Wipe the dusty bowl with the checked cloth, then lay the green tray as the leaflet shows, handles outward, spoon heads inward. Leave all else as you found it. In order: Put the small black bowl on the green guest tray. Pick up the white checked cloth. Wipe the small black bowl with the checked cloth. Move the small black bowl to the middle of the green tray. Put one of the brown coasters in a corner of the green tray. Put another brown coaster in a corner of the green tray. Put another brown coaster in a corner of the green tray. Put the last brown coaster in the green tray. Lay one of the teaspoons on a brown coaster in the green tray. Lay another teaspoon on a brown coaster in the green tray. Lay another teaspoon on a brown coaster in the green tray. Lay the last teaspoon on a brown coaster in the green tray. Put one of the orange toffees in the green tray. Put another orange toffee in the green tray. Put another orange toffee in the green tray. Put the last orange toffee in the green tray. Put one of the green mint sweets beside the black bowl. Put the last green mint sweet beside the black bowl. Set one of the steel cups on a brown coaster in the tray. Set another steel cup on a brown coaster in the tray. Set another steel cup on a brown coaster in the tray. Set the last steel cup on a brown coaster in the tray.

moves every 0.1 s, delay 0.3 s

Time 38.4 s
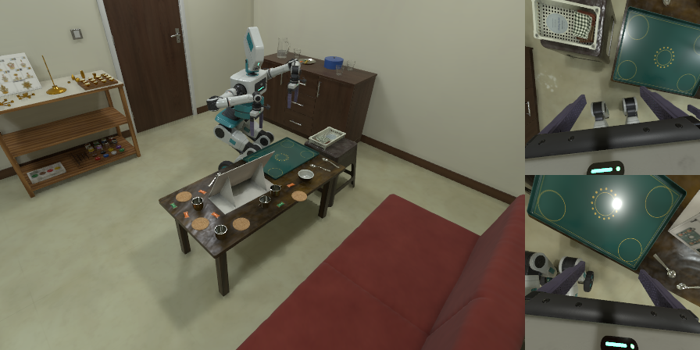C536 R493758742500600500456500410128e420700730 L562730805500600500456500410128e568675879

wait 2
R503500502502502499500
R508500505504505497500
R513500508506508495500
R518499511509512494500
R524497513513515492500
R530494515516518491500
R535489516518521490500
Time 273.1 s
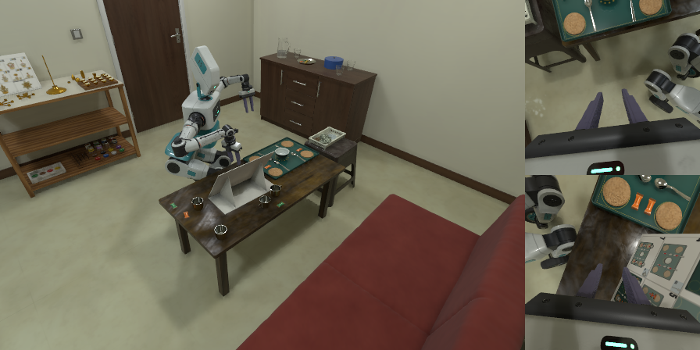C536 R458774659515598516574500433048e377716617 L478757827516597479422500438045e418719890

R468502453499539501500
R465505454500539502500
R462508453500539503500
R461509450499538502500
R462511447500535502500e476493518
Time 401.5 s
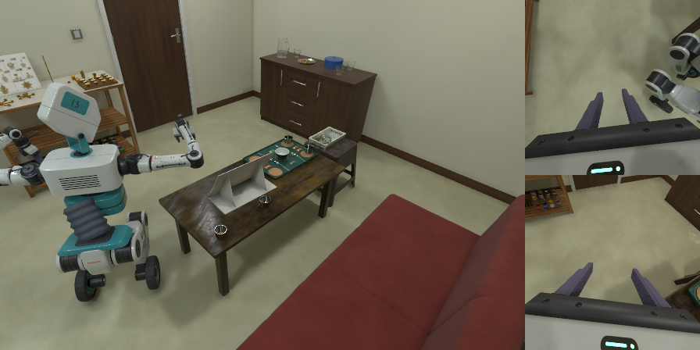C536 R379751697491576564599500514092e412720586 L181756618514597522584500446045e141719540

R556476473500511500500
R554476471499511500500
R552476468499511500500
R551477466500512500500
R550477464500512499500
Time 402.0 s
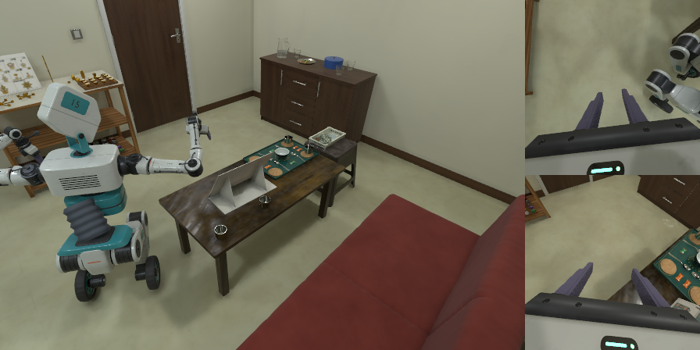C536 R413737679506577564600500491092e413722572 L181756618514597522584500446045e141719540

R549480462500511499500e498504487
R548485459500511500500
R547492457500510500500
R547498456499509499500
R546501455499509499500
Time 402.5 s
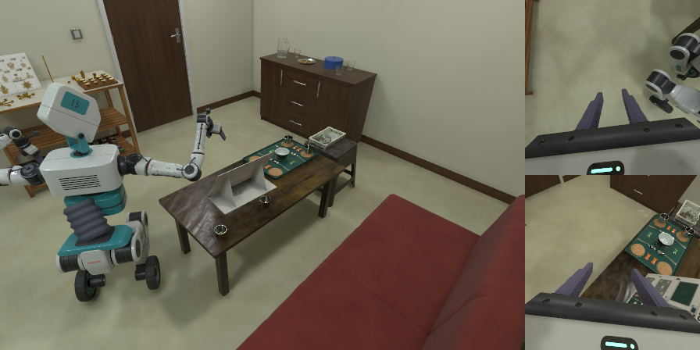C536 R440726658519576562595501470092e411724563 L181756618514597522584500446045e141719540

R545501453500509500500
R543502451500510500500
R542503450500510499500e494503483
R541502449500509499500e495503487
R540502448500509500500e495497487
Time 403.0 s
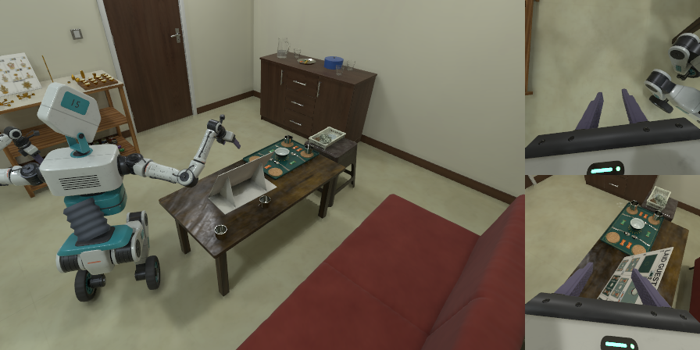C536 R462727634528576558590501456092e408725551 L181756618514597522584500446045e141719540

R539502448499509500500e495495489
R537502447499509499500e496493490
R535503447500510499500
R535505447500510499500
R532515458499510500500
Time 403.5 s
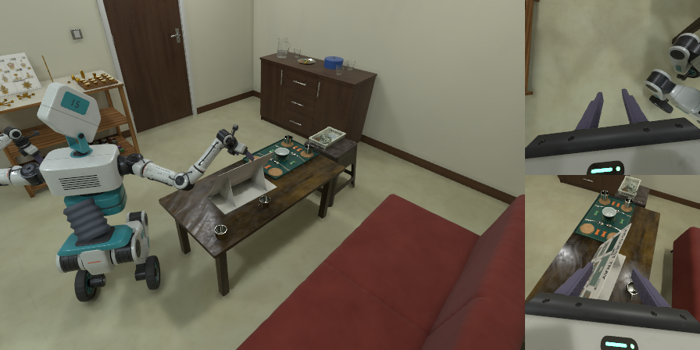C536 R485728601538577552580501440092e405724544 L181756618514597522584500446045e141719540

R529527472499511500500
R524542489500511499500
R520553503500511499500
R516559512500510500500
R512560515500510500500
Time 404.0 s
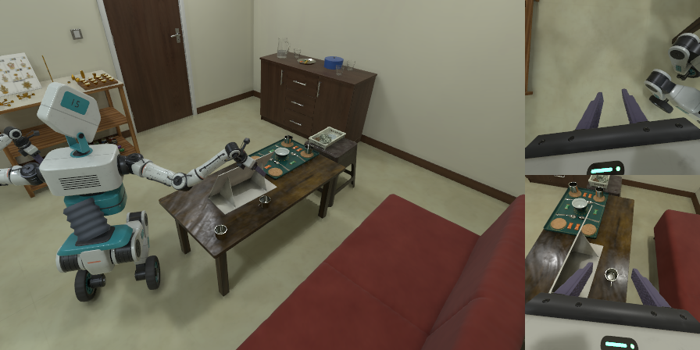C536 R500743585548576544567501426092e404726542 L181756618514597522584500446045e141718540

R509559515500510500500
R507556515500509500500
R505548512500507500500
R503538509500506500500
R502525506500504500500
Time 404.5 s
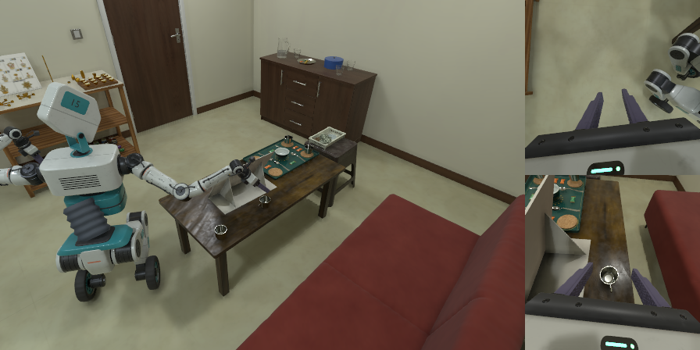C536 R506775593555576534552500415092e402744545 L181756618514597522584500446045e141718540

R501515504500502500500
R500507501
hold
hold
hold
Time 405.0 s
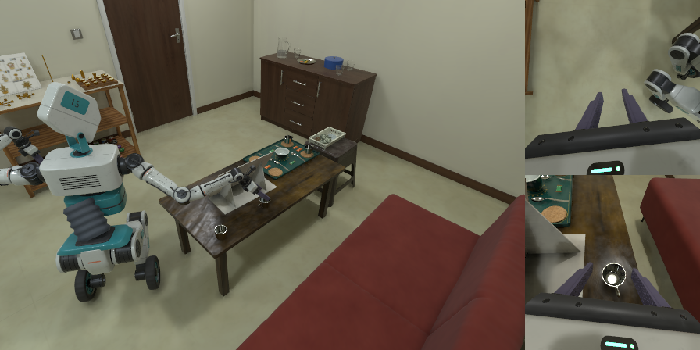C536 R507786595557576531548500412092e400749547 L181756618514597522584500446045e141718540

R508512502500495500500
R514525503500490500500
R511529502500493500500
R506527501
R503523501
R501519500499500500500
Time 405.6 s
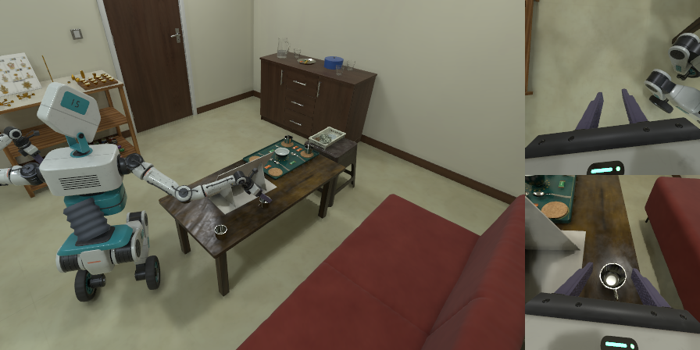C536 R511793596553577536555501417092e403749553 L181756618514597522584500446045e141718540

R500511499
hold
hold
R500500500500500500460
R500500500500500500460
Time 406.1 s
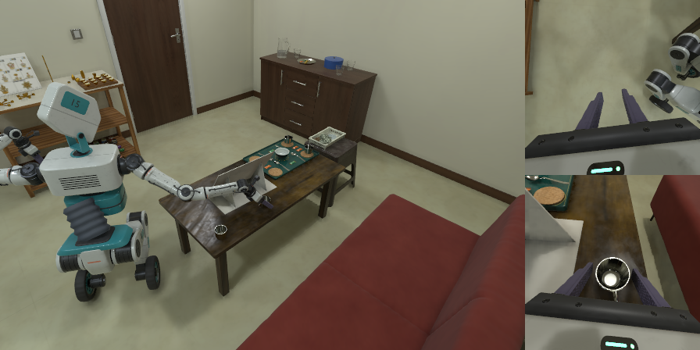C536 R512802596553577536556500417092e403752555 L181756618514597522584500446045e141718540

R500500500500500500460
R500500500500500500460
R500500500500500500490
R500500500500500500490
R500500500500500500490
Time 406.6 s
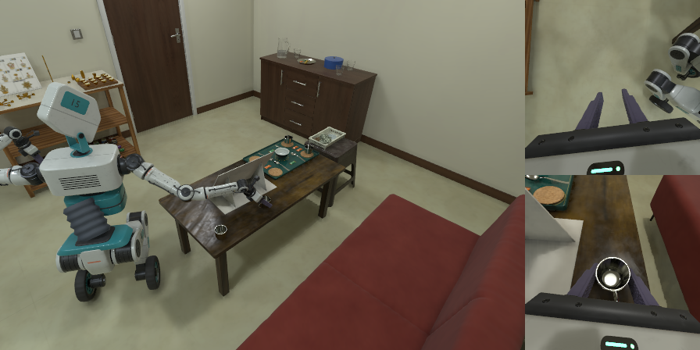C536 R512802596553577536556500417066e403752555 L181756618514597522584500446045e141718540

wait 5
R500485500
R500469500
R500461501
R500461501
R500466500
R500474500
R500483500
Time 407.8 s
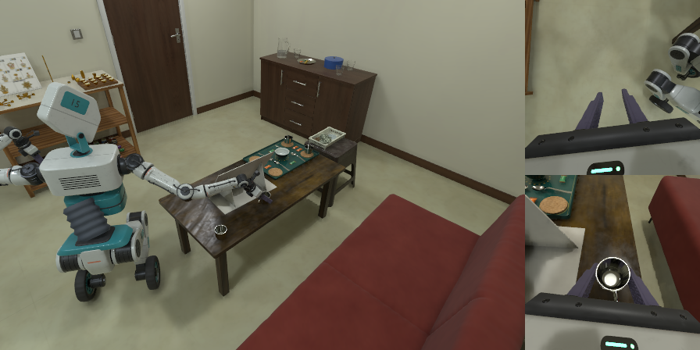C536 R512789596553577536556500417066e404746553 L181756618514597522584500446045e141718540

R500490500
hold
R501499500
hold
hold
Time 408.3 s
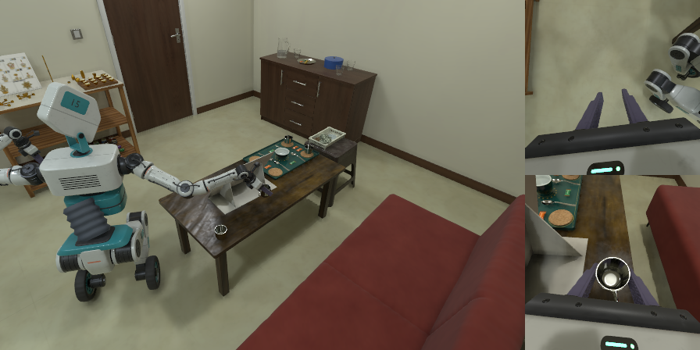C536 R512779596553577536556500417066e405742552 L181756618514597522584500446045e141718540

hold
B504500497
B510500491
B517500485
B523500479
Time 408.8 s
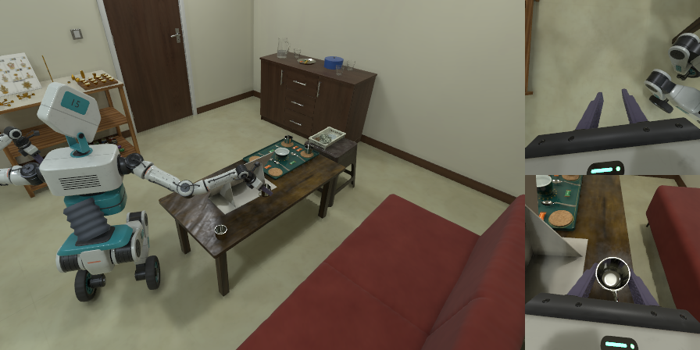C536 R512779595553577535556500417066e405742552 L181756620514597522584500445045e141718541

B530499473
R500500499 L500500501 B536499468
B541498463
B547498458
R500500500 B552498454
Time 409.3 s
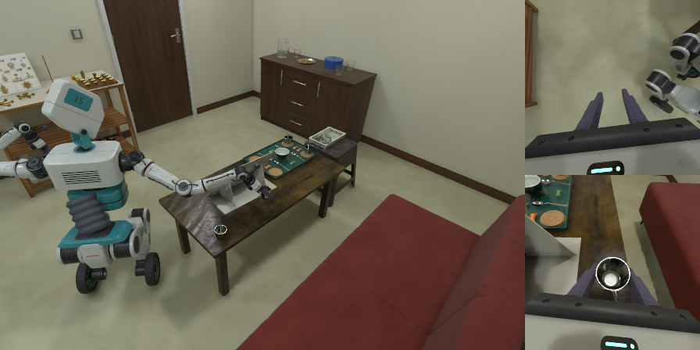C536 R512779587557577530547500412066e402742555 L186756645516597520578500437045e138718567

B556498450
L501500500 B560497446
R500500499 B563496442
B566496440
B568496438
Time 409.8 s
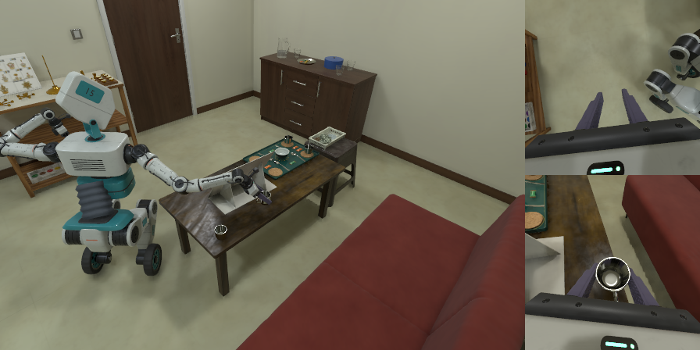C536 R511778572561577519529500404066e397742562 L202756691520597517564500424045e139718623

B570496437
B571496436
B571496436
B570496437
B569496438
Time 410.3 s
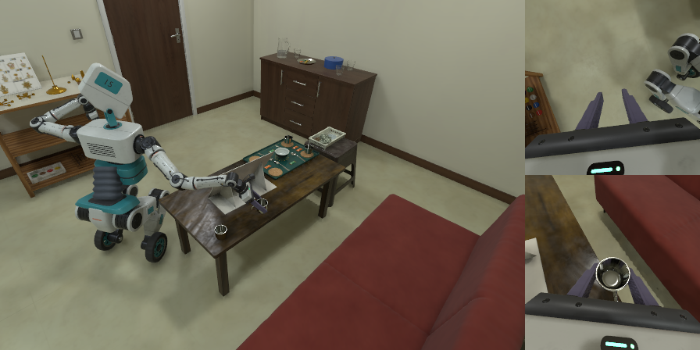C536 R505778554564577503505500400066e392742571 L234756745523597511544500410045e156718692

B568496439
B566496440
B562497443
L500500500 B558497447
R500500500 B555497451
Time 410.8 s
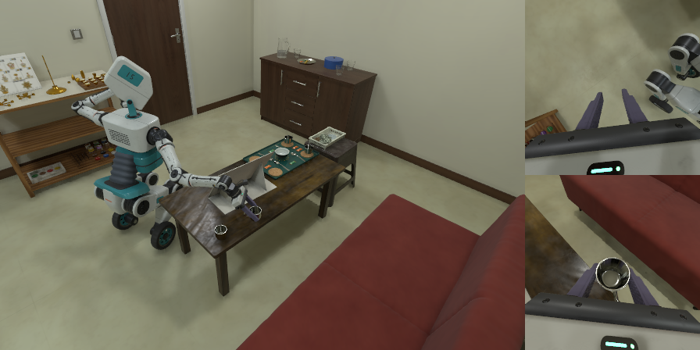C536 R496778540563577490484500401066e389742582 L272756784525597506524500403045e189718756

B551498455
B545499459
B539499464
R500500500 B534499469
R501500501 L499500500 B528499475
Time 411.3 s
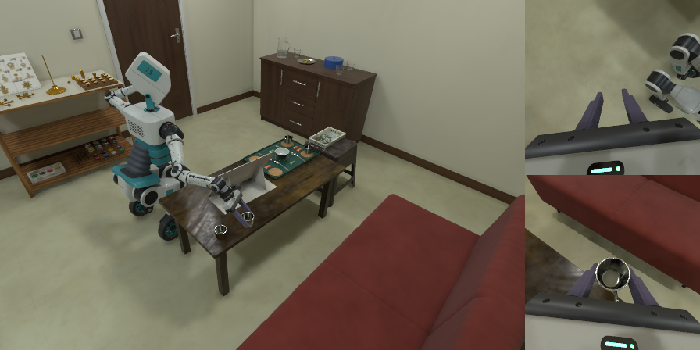C536 R486778528560577477464500407066e389742590 L315756812526597501504500400045e225718798

B521500481
B515500487
R501499500 B508500493
R501500500
hold
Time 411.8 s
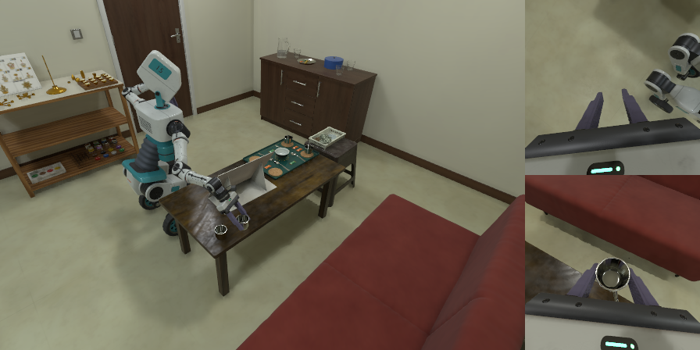C536 R482778525558577473458500409066e389742594 L332756821526597499497500400045e244718816

hold
hold
R509482520500496500500
R518463540500493500500
R519456548500492500500
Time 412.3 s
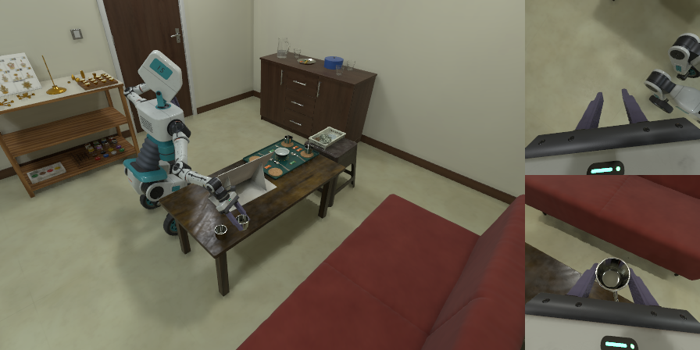C536 R482779525558577472457500410066e390742594 L332756821526597499496500400045e245718816

R516459549501491500500
R513460551501490500500
R511461553500491500500
R509465555500492500500
R508468558501492500500
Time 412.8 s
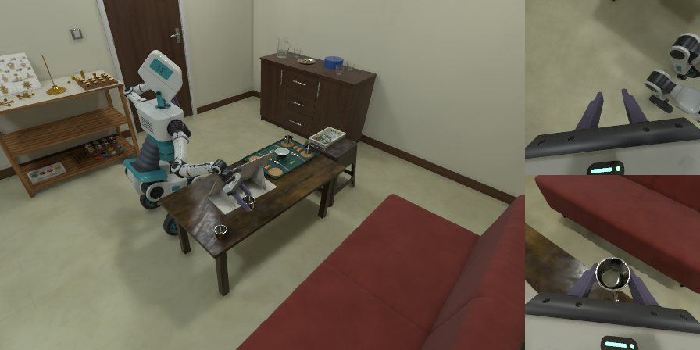C536 R491755552562577482473499404066e389738593 L333756821526597499496500400045e245718816

R507469559501493500500e512493501
R505470560501493501500e514493502
R503471560501493500500e517492503
R500471560500493500500e518493504
R497471560500493500500
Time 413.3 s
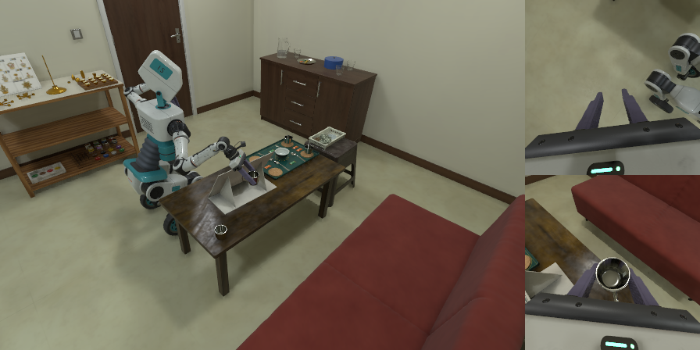C536 R495739581563577490484499401066e393734593 L333756821526597499496500400045e245718816

R496471560501492501500
R494472560501493501500
R493476560501493500500e519483506
R496487559501492500500
R501500559500492500500
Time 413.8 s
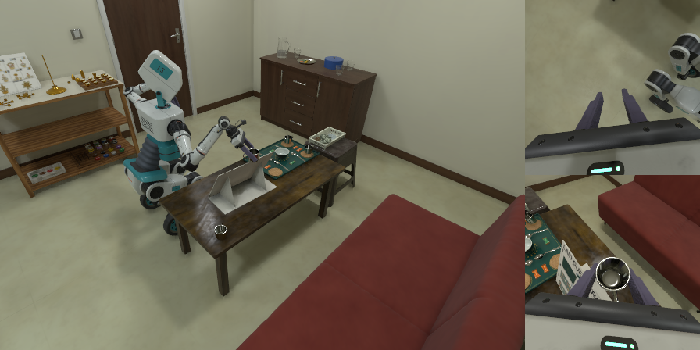C536 R494723614564577498497499400066e405728596 L333756821526597499496500400045e245718816

R506514559500492500500
R507524559501492500500
R506528558501491500500
R504530559501491500500
R501531559501491500500
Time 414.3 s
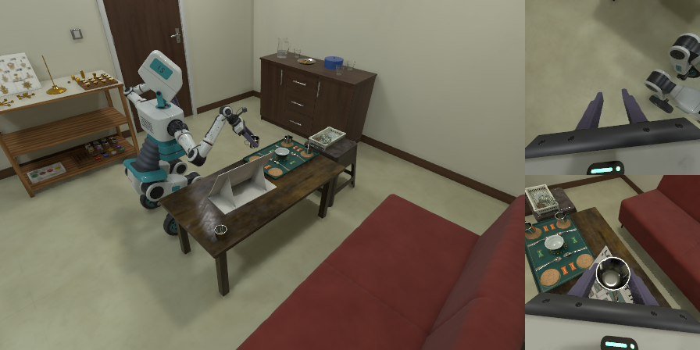C536 R495726646564577507511499401066e413723600 L333756821526597499496500400045e245718816

R498532558500490500500
R496533557500491500500
R497535555501492500500
R499538553501492500500
R500540551501493500500
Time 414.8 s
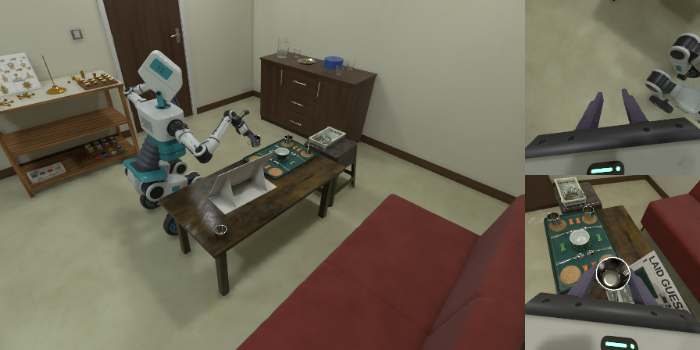C536 R496743679562577517527499404066e422720605 L333756821526597499496500400045e245718816

R500541550501494500500
R500542550500494500500
R500542548500493499500
R500541545500494499500e521506530 Le500500499
R499535537501495500500
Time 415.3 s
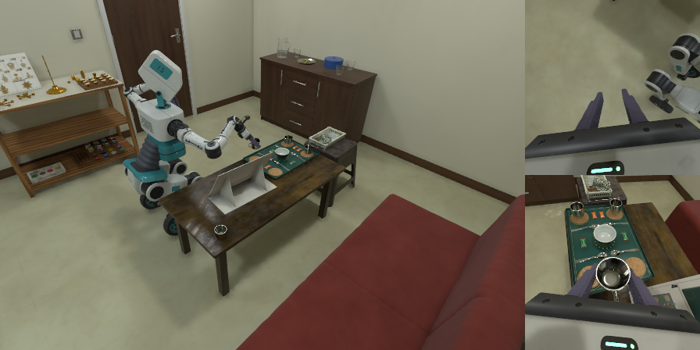C536 R496768710558577526541500409066e436721618 L333756821526597499496500400045e245718816

R499527530501496500500
R499519520500497500500
R500511512500498499500
R500505505
hold
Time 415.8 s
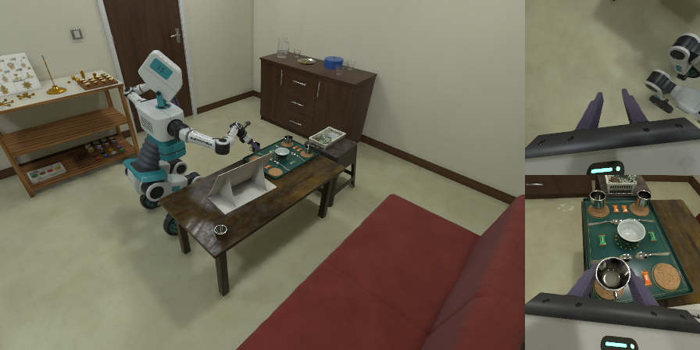C536 R495784727556577531548500412066e445724632 L333756821526597499496500400045e245718816

hold
hold
R502517495
R503534491
R502536492
R500526496
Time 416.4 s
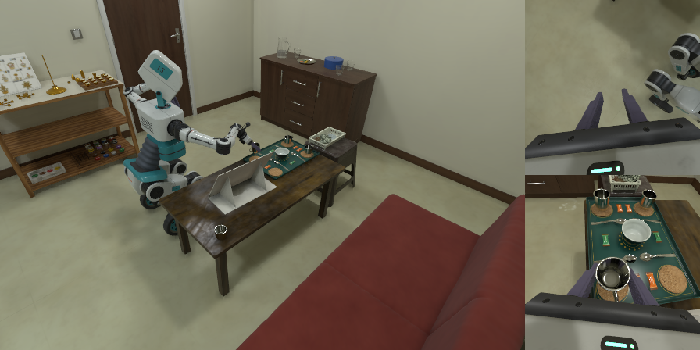C536 R495785727557576531548500412066e445726632 L333756821526597499496500400045e245718816

R500514499
R500504500500500500514
R500500500
hold
hold
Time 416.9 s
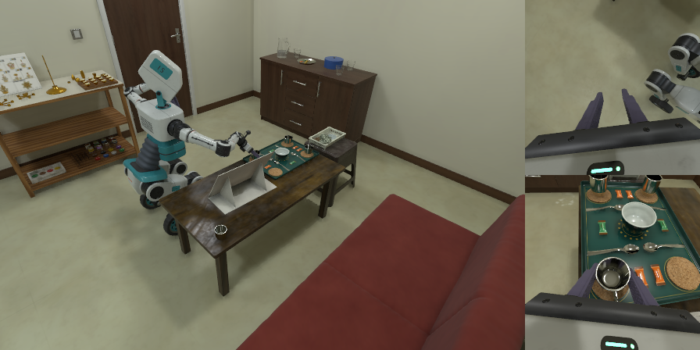C536 R496800725557576531548500412066e445729632 L333756821526597499496500400045e245718816

hold
hold
R500482500
R500465497499501501500
R500455488499504501500
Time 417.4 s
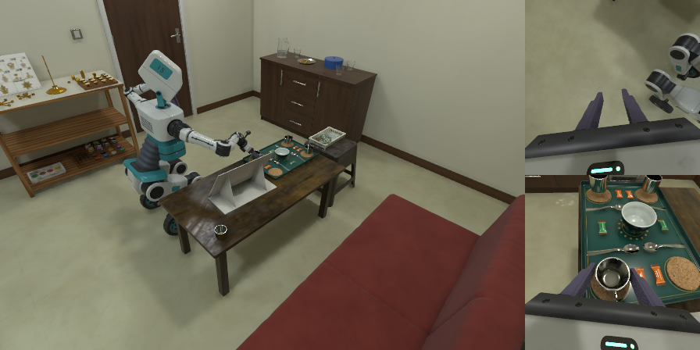C536 R496799724556577531548500412080e445729632 L333756821526597499496500400045e245718816

R501453478499508502512
R500453466499513503500
R499454456498516504500
R497455450498517504500
R495457448499518504500
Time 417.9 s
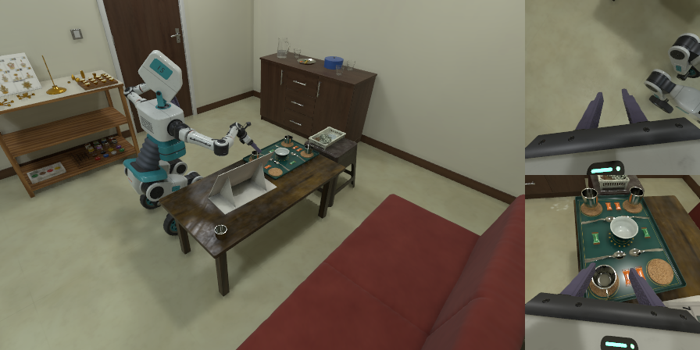C536 R496776715558578523537500407088e441723626 L333756821526597499496500400045e245718816

R497461446499519505500
R500464444499519505500
R504468441499519505500
R507472438499520505500
R507475437499521505500
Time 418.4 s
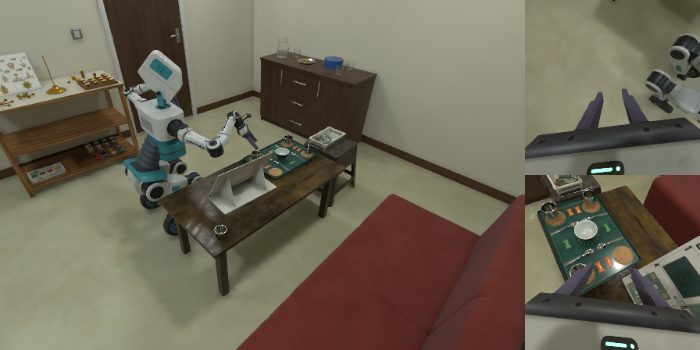C536 R494753686555583503505501400092e434719616 L333756821526597499496500400045e245718816

R505477440500520505500
R502483457500514504500
R500490475500509502500
R500494484499506501500
R500495484499505501500
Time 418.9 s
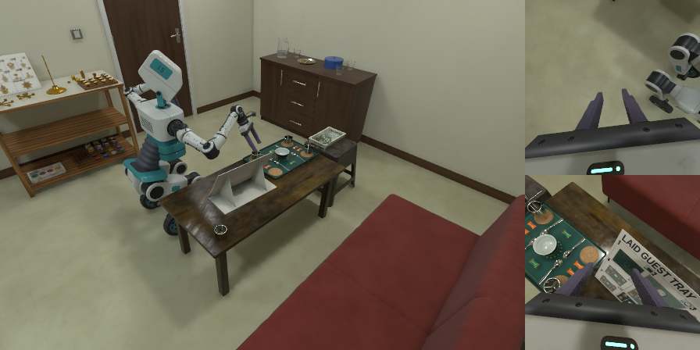C536 R496740656546588487472501404092e429719611 L333756821526597499496500400045e245718816

R500495485500505500500
R500494486500505500500
R500494486500505501500
R499494485500505501500e497496497 Le500500500
R499494481501506502500e493491494 Le500500500
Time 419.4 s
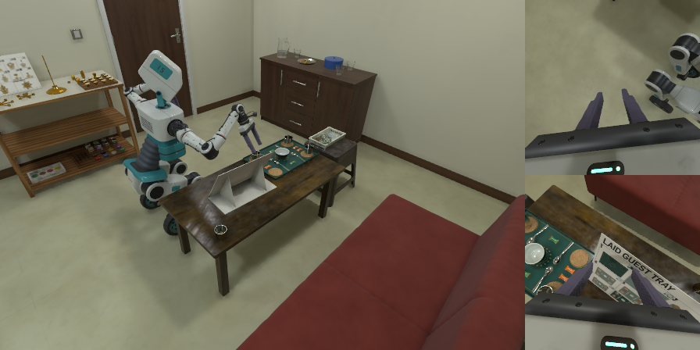C536 R496737647543589482462500407092e428719610 L333756821526597499496500400045e245718816

R498493473501509502500e490489493
R498491467501512502500e489486493
R498490464501513502500e487483492
R497494454503519504500e484480491
R495499442504528505500e482474492
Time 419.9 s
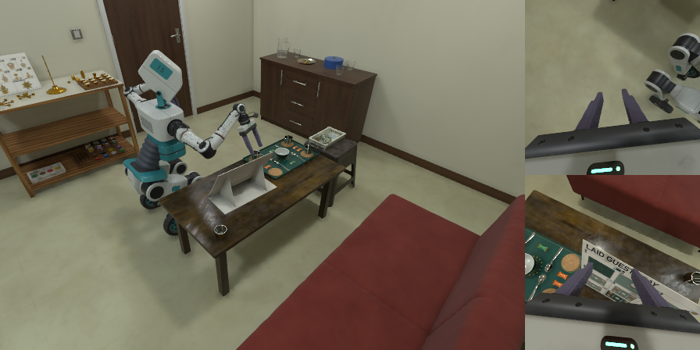C536 R495733634537590478448500414092e424714607 L333756821526597499496500400045e245718816

R490503437505533505500e478466493
R486507438506533505500e475465495
R484514441506528503500e474468496
R484524445504521502500e476482494
R484533448503515501500e482499491
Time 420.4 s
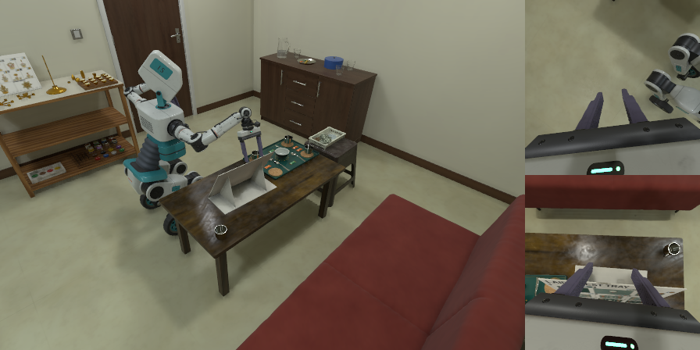C536 R490733604514595473413499451092e413698604 L333756821526597499496500400045e245718816

R486541452503512500500
R486544454502511500500
R486544454502510501500
R486543454502509501500
R486544455502509500500
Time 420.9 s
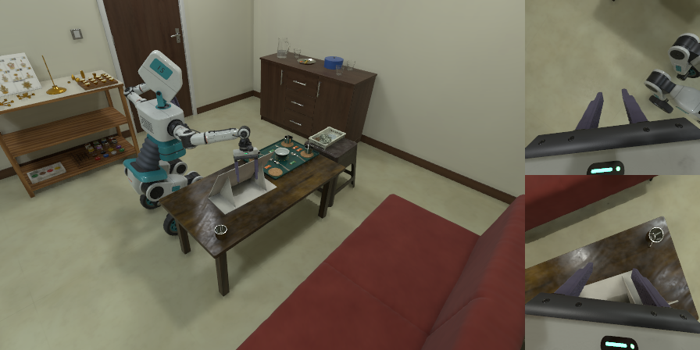C536 R481752576505597477402500480092e404698599 L333756821526597499496500400045e245718816

R485544456501510500500
R486543457501510500500
R488537464501508500500
R490530470501506500500
R493520479501504500500
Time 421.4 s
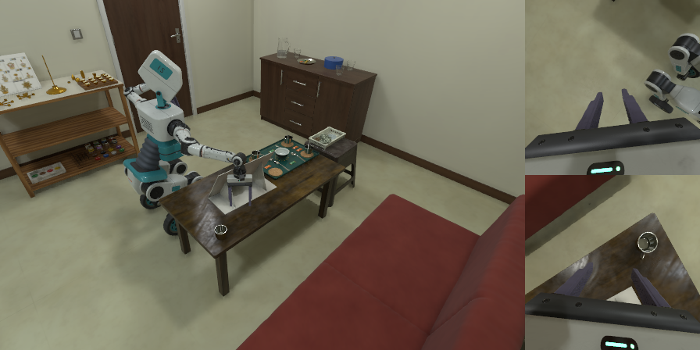C536 R472776551500598481400500499092e405707597 L333756821526596499496500400045e245718816

R496512488500503500500
R498506494
hold
hold
hold
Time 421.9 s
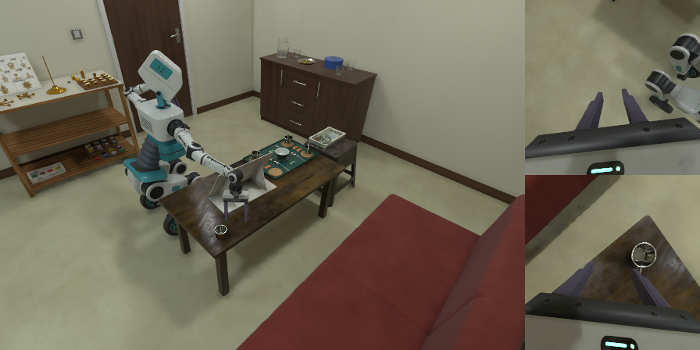C536 R468787540499598483400500507092e410714598 L333756821526597499496500400045e245718816

hold
B501500497
B507500484
B515500467
R499500499 B520499454
L501500500 B521499452
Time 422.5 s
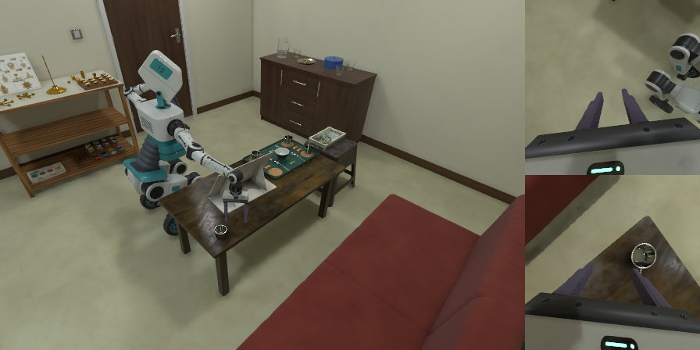C536 R466787538499598482400500509092e409714598 L335756821526596498494500400045e248718819

R499500499 B518499460
B510500478
R501500501
L498500500
R501500501
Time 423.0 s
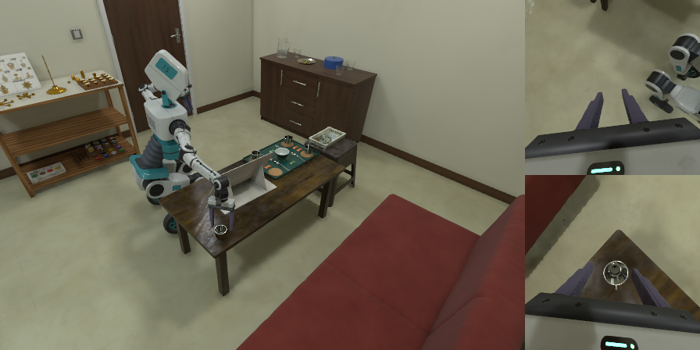C536 R447787525496598483403500523092e400714592 L361756825525597494480500402045e274718835

hold
hold
R500502501
R500514506500503500500
R499526510500506500500
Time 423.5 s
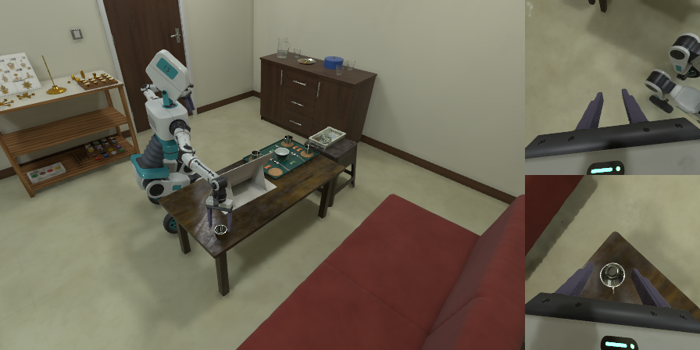C536 R448787526496598483403500523092e400714592 L360756825526597495480500402045e273718834

R500530509
R500528505
R500523502
R500518500
R500510500
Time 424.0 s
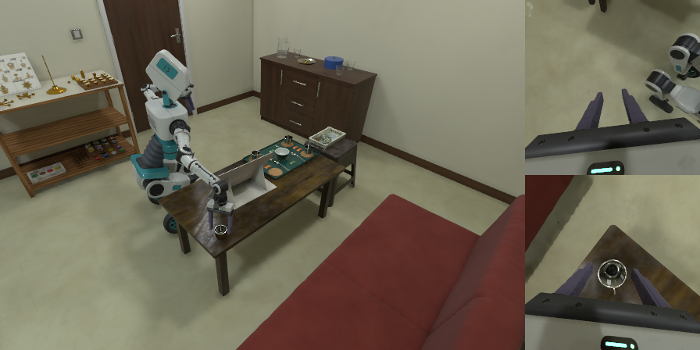C536 R448799529495598483404500528092e398717592 L360756825526597495480500402045e273718835

hold
hold
R500499500500500500460
R500500500500500500460
R500500500500500500460
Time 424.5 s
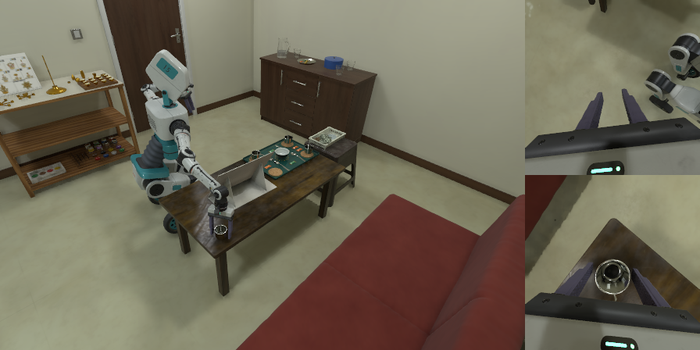C536 R448804529495598483404500528092e399720592 L360756825526597495480500402045e273718835

R500500500500500500460
R500500500500500500460
R500500500500500500490
R500500500500500500490
R500500500500500500490
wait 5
R500483500
R501465501500499500500
R502453505501493500500
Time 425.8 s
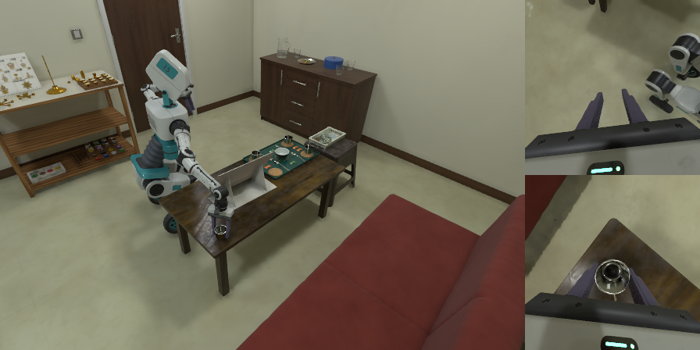C536 R448804529495598483404500528066e399720592 L360756825526597495480500402045e273718835

R505449510501485500500
R507446518500476500500
R509445526500468500500
R511447532500468500500
R513450537501472500500
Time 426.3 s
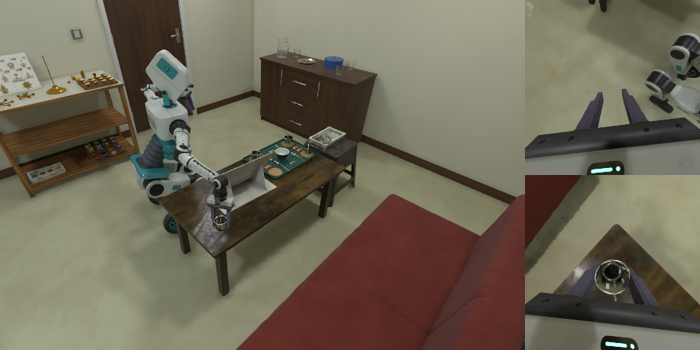C536 R450779534499598482400500506066e391709591 L360756825525597495480500402045e273718835

R515453541501475500500
R516454543501476500500
R514455544501477501500
R512456545501477501500
R509458547501477500500e501485505
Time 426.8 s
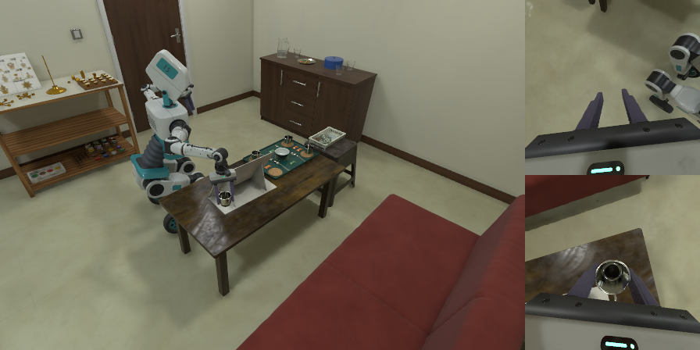C536 R457754552508598483409500459066e384699592 L360756825525597495480500402045e273718835

R506461550501477500500e500487505
R503471555501476500500e496487505
R501482559501476500500e492485506
R497491562501476500500e493492503
R494497565501476500500e496500500
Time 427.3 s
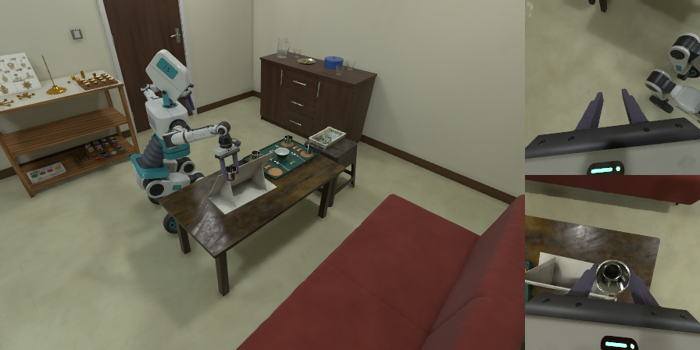C536 R463730581514598489439499421066e384691595 L360757825525597495480500402045e273718835

R491500565502476500500e499502499
R489502565502476501500
R489507563501476501500
R490513560501477500500
R494524555502480500500
